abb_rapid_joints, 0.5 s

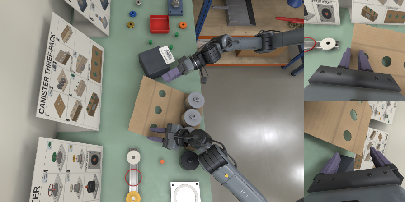R joints 28 18 -22 97 -30 -37 116, 677 -73 94, 80 47 -36, 19 37 91, 92. L joints 56 39 -60 92 -32 -47 -92, 713 175 69, 82 -11 -56, -13 -99 0, 26. Torso joints 374. Base. Camera 720 333 954, 1 -32 -95, -99 -11 3
T_ROB_R: MoveAbsJ [27.6,17.7,-22.4,97.2,-30.4,-37.2,115.7], vmax, fine, tool0;
T_ROB_R: g_MoveTo 92.0;
T_ROB_L: MoveAbsJ [56.2,38.8,-60.0,91.7,-31.6,-46.5,-92.2], vmax, fine, tool0;
T_ROB_L: g_MoveTo 26.1;
Set_torso [373.6];
Set_base [0.0,0.0,0.0];

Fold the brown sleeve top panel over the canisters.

T_ROB_R: MoveAbsJ [27.6,17.7,-22.4,97.2,-30.3,-37.3,115.6], vmax, fine, tool0;
T_ROB_L: MoveAbsJ [55.8,39.9,-61.5,93.5,-27.4,-47.0,-94.1], vmax, fine, tool0;
T_ROB_L: g_MoveTo 0.0;
